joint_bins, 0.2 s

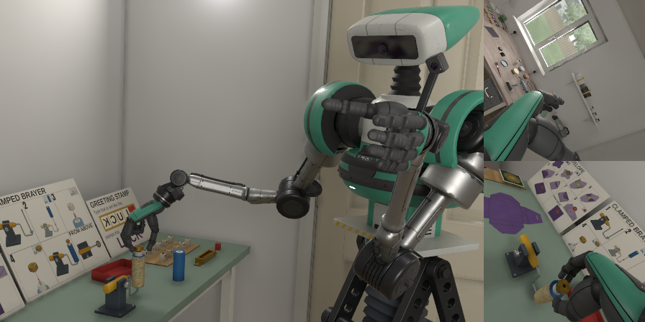R joints -6 33 34 87 43 -64 -18, 396 -575 146, 2 1 -100, 97 -23 2, 32, tips 15 23 124, 24 70 125, 6 70 125, -10 40 63, -21 40 55. L joints 30 -11 28 136 -11 -63 84, 475 420 609, 98 -9 15, -11 -98 14, 96, tips 15 12 123, 21 -106 124, 4 -106 125, -13 -107 122, -28 -104 102. Torso joints 438. Base. Camera 945 1005 658, -47 -87 -15, -88 47 5

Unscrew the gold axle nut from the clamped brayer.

139 103 125 147 47 114 219 86 128 128 128 128 128 128 128 128 128 128 127 129 128 128 129 128 128 128 128 128 128 128 255 128 128 128 128 128 128 128 128 128 128 128 128 128 128 128 128 128 128 128
